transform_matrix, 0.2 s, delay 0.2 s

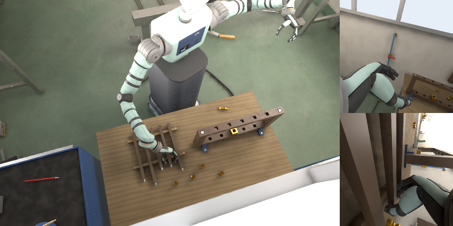R 522 -454 26, 67 -24 -70, 34 94 0, 33, tips 13 16 105, 18 62 105, 3 61 105. L 409 387 384, 22 -84 -50, -97 -26 0, 56, tips 13 -5 104, 18 -74 106, 4 -74 105. Base. Camera 710 -614 1224, -33 26 -91, 60 80 1
right matrix: -0.663 0.339 0.667 0.522 0.237 0.941 -0.243 -0.454 -0.710 -0.003 -0.704 0.026; gripper: 0.033; thumb: 0.013 0.016 0.105; index: 0.018 0.062 0.105; middle: 0.003 0.061 0.105
left matrix: 0.129 -0.966 0.225 0.409 -0.482 -0.259 -0.837 0.387 0.866 -0.001 -0.499 0.384; gripper: 0.056; thumb: 0.013 -0.005 0.104; index: 0.018 -0.074 0.106; middle: 0.004 -0.074 0.105
base: 0.000 0.000 0.000

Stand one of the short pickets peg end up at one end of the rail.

right matrix: -0.663 0.341 0.667 0.523 0.237 0.940 -0.245 -0.454 -0.710 -0.004 -0.704 0.025; gripper: 0.028; thumb: 0.013 0.019 0.104; index: 0.018 0.061 0.105
left matrix: 0.128 -0.966 0.225 0.408 -0.482 -0.259 -0.837 0.387 0.867 -0.002 -0.499 0.384
